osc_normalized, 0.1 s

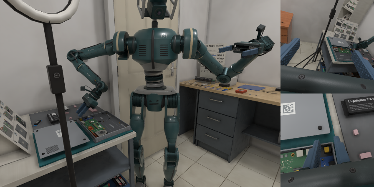R 287 -429 869, 39 -59 -71, -67 -71 22, 28. L 307 372 1216, 51 -85 -15, -84 -53 11, 110. Base. Camera 1094 90 1234, -95 -17 -27, -17 99 -2

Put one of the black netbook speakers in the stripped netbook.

[0.011, -0.079, 0.033, 0.041, -0.032, -0.036, -0.20, 0.000, 0.000, 0.000, 0.000, 0.000, 0.000, -1.00, 0.000, 0.000, 0.000]
